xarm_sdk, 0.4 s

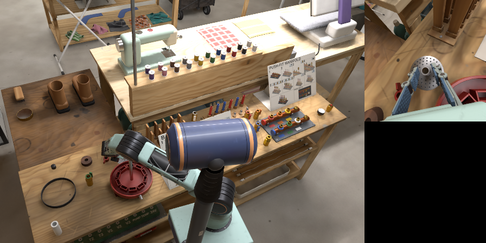R 581 248 35, 47 -31 -83, -55 -84 0, 40. Base. Camera -443 394 1378, 63 -28 -72, -33 -94 8
arm.set_servo_cartesian([580.9, 248.5, 34.6, 180.0, -34.2, -33.3])
arm.set_gripper_position(245)
base.move(0.0, 0.0, 0.0)

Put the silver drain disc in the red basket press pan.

arm.set_servo_cartesian([581.0, 248.5, 29.3, 180.0, -34.2, -33.3])
arm.set_gripper_position(97)
base.move(-0.1, 0.1, 0.0)
